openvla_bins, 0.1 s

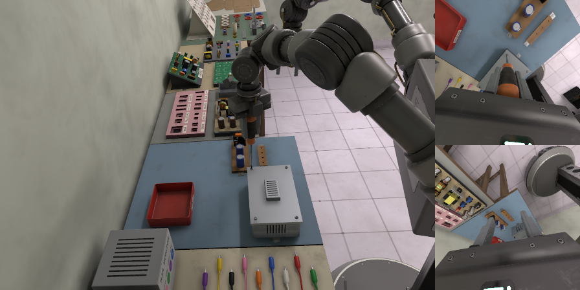R 257 -269 1207, -4 94 33, 92 16 -36, 55. L 97 -39 955, 9 79 61, 90 -33 29, 29. Camera 782, -10 -79 -61

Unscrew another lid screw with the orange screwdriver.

128 128 128 128 128 128 128 128 128 128 132 163 155 1
